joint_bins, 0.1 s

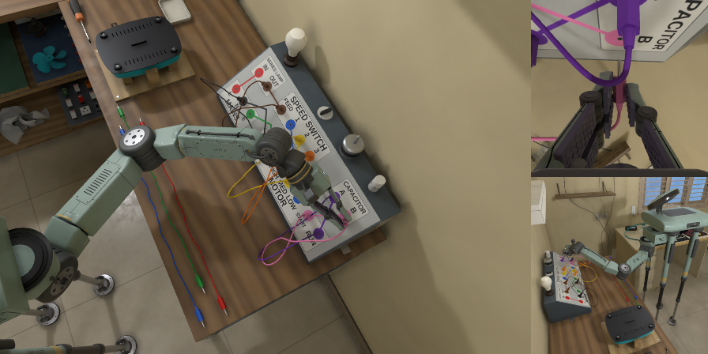R joints -39 85 65 84 -105 -55 -117, 890 -197 171, 40 -80 -45, 81 8 58, 13. Torso joints 556. Base. Camera 531 -303 1008, 26 31 -91, 88 -46 10

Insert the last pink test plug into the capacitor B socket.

128 128 128 128 128 128 128 17 128 128 128 128
